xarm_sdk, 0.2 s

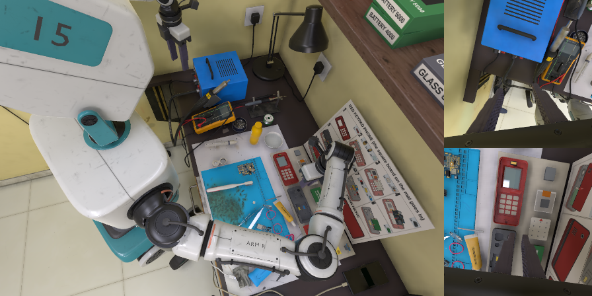R 512 -375 58, -2 2 -100, 91 -42 -3, 15. L 423 259 250, 0 0 -100, 0 -100 0, 60. Base. Camera 82 -364 898, 31 33 -89, 75 -66 2
right.set_servo_cartesian([511.5, -375.4, 58.1, -178.4, -0.3, 64.9])
right.set_gripper_position(102)
left.set_servo_cartesian([423.2, 258.7, 250.2, 179.9, -0.1, -0.1])
left.set_gripper_position(399)
base.move(0.0, 0.0, 0.0)

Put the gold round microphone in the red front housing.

right.set_servo_cartesian([499.4, -423.6, 58.1, -178.4, -0.1, 64.9])
right.set_gripper_position(168)
left.set_servo_cartesian([423.2, 258.7, 250.1, 180.0, -0.1, -0.1])
base.move(-0.3, 0.0, 0.0)
